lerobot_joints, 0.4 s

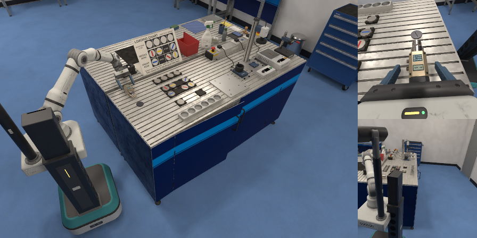R joints 50 51 74 -42 84 -46, 318 -543 958, -73 -15 -67, -20 98 -1, 92. Torso joints 500. Base. Camera -1118 -260 2071, 61 -32 -72, -43 -90 3
{"j1.pos": 50.4, "j2.pos": 51.4, "j3.pos": 73.9, "j4.pos": -41.6, "j5.pos": 84.2, "j6.pos": -46.0, "grip.pos": 84, "t1.pos": 500.3, "forward.pos": 0.0, "left.pos": 0.0, "turn_left.pos": 0.0}

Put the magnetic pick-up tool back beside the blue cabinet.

{"j1.pos": 47.8, "j2.pos": 41.3, "j3.pos": 78.6, "j4.pos": -40.1, "j5.pos": 89.8, "j6.pos": -47.9, "grip.pos": 84, "t1.pos": 500.3, "forward.pos": 0.0, "left.pos": 0.0, "turn_left.pos": 0.0}
